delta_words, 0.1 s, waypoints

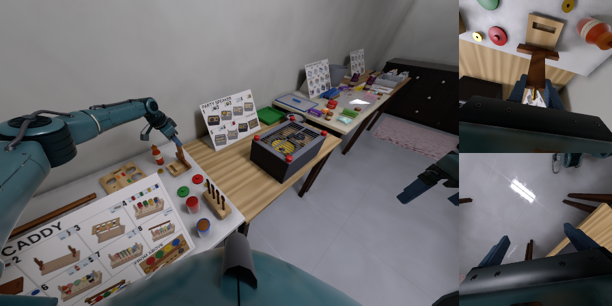R 474 321 193, 0 100 0, -100 0 4, 110. L -245 442 564, 25 94 23, -68 0 73, 35. Base. Camera 604, 0 67 74, 100 0 0

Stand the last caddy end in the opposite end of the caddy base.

R right 0 L up 50 ccw 1 close 35 B500500500
